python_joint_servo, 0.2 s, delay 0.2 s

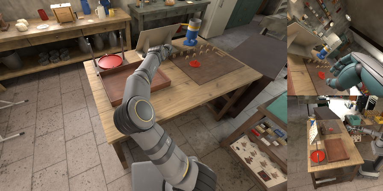R joints -56 53 -81 86 30 21 25, 657 -44 328, 40 -26 -88, 72 -50 48, 16, tips 12 25 104, 18 53 105, 3 54 105. Torso joints 570. Base. Head -6 49. Camera 16 151 740, 66 -7 -75, -10 -99 0
arm.servo_j([-0.975, 0.921, -1.413, 1.500, 0.523, 0.372, 0.444])
arm.gripper.move(0.016)
arm.move_thumb(0.012, 0.025, 0.104)
arm.move_index(0.018, 0.053, 0.105)
arm.move_middle(0.003, 0.054, 0.105)
torso.move(0.570)
base.move(0.000, 0.000, 0.000)
head.move(-0.101, 0.852)

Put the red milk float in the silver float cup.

arm.servo_j([-0.974, 0.921, -1.412, 1.499, 0.523, 0.372, 0.443])
arm.move_thumb(0.013, 0.025, 0.104)
arm.move_middle(0.003, 0.053, 0.105)
base.move(0.067, -0.100, 0.169)
